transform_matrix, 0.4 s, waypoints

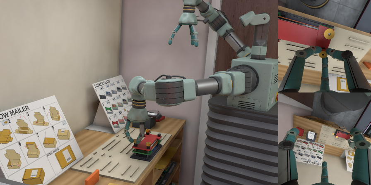R 382 1 512, 0 0 -100, 0 100 0, 142, tips 0 -82 147, 71 41 147, -71 41 147. L 408 388 93, 1 0 -100, -85 53 -1, 18, tips 0 12 145, 17 -8 146, -17 -9 146. Base. Camera -282 1517 577, 51 -84 -20, -85 -53 6
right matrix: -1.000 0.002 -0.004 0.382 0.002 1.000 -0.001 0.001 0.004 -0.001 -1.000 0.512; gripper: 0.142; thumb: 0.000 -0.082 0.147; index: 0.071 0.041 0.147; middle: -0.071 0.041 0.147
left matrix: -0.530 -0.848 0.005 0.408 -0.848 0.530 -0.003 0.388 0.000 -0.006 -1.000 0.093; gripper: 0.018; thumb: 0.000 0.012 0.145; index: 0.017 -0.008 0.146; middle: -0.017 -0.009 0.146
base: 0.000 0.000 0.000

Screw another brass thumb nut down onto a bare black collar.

right matrix: -1.000 0.002 -0.005 0.381 0.002 1.000 -0.001 0.002 0.005 -0.001 -1.000 0.512
left matrix: -0.994 -0.108 0.001 0.411 -0.108 0.994 -0.005 0.390 -0.001 -0.005 -1.000 0.093; gripper: 0.003; thumb: 0.000 0.007 0.143; index: 0.002 -0.002 0.139; middle: -0.002 -0.002 0.139
